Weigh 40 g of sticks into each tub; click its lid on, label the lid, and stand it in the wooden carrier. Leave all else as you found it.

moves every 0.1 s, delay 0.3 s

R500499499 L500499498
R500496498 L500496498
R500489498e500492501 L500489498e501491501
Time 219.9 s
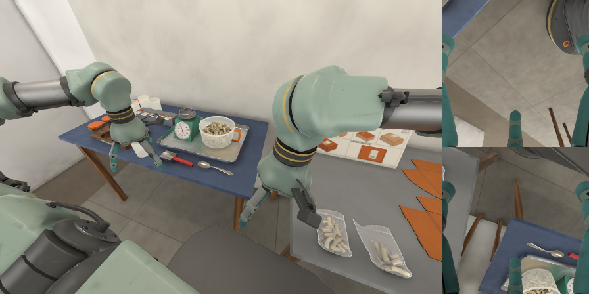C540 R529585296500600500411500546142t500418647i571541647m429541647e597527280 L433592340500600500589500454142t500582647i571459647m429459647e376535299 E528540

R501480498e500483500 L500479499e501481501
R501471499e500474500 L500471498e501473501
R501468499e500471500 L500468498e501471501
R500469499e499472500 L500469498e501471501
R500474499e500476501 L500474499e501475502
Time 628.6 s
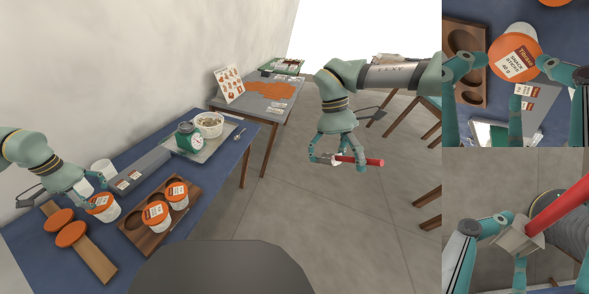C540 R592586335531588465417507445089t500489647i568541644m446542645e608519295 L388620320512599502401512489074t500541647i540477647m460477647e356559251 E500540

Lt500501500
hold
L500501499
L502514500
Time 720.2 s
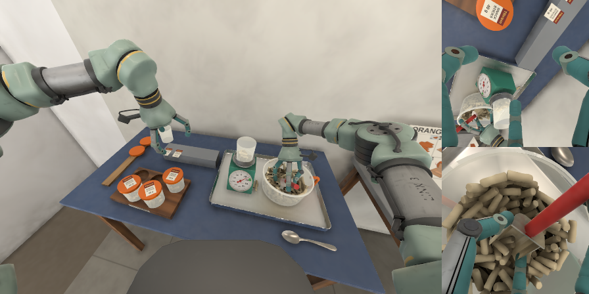C540 R572632345507583444400505495089t500489647i568541644m446542645e593560316 L457580352506596526429486569097t500556647i549472647m451472647e392533302 E500540

R502487509513500498500
R501485503514500498500
R500483499516500498500
R500483493519500497500
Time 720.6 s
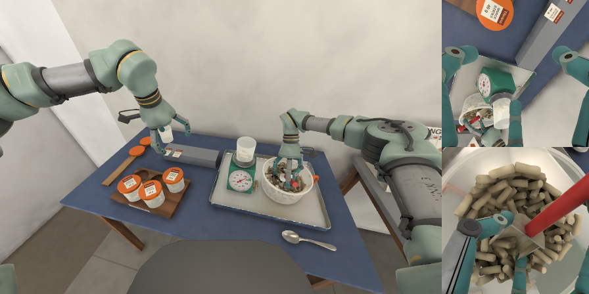C540 R572630350508589455400507495089t500489647i568541644m446542645e596557315 L457580352506596526429486569097t500556647i549472647m451472647e392533302 E500540

R499483489521500496500
R498482486524500496500
R497482482526500496500
R496483478530500496500
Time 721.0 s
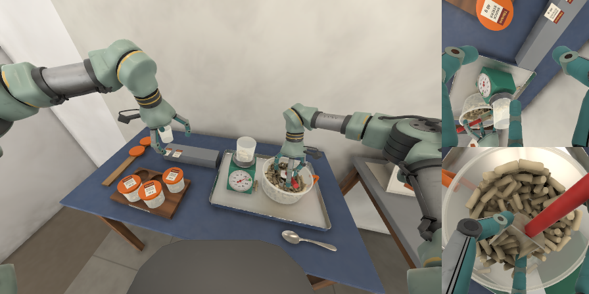C540 R572625350511596473401511497089t500489647i568541644m446542645e603554310 L457580352506596526429486569097t500556647i549472647m451472647e392533302 E500540

R496484475531498496500
R502482483526486499500
R509479496519471502500
R515477507513460502500
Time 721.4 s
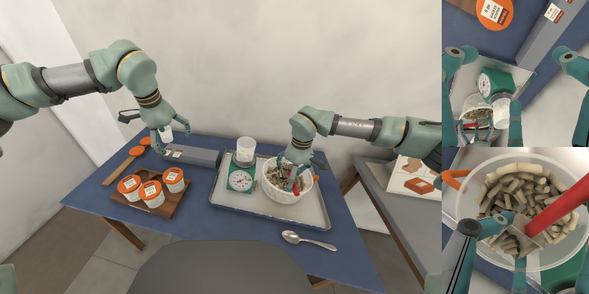C540 R572620346517598505401517501089t500489647i568541644m446542645e615551300 L457580352506596526429486569097t500556647i549472647m451472647e392533302 E500540

R517478512510456502500
R515481513508455502500
R513484514506454502500
R510488514504454501500
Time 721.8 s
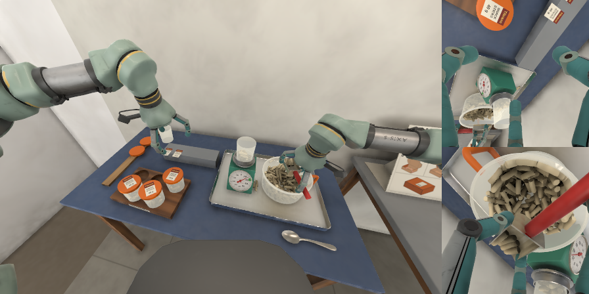C540 R575613345509594532405518473089t500489647i568541644m446542645e626550289 L457580352506596526429486569097t500556647i549472647m451472647e392533302 E500540

R507491515503454501500
R504494516502454501500
R503495517501453501500
R501496517501453502500
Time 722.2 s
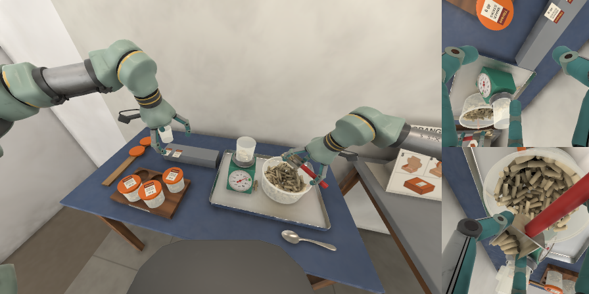C540 R578608351488592537432519430089t500489647i568541644m446542645e633552278 L456580352506596526429486569097t500556647i549472647m451472647e392533303 E500540

R500496516501453503500
R498496516502453503500
R497495515502456503500
R497496510502468502500
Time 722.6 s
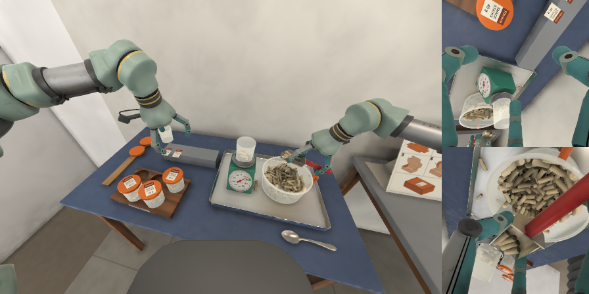C540 R579607356468591525477519404089t500489647i568541644m446542645e633553279 L456580352506596526429486569097t500556647i549472647m451472647e392533303 E500540

R497497504
hold
R499498498500499500500
hold
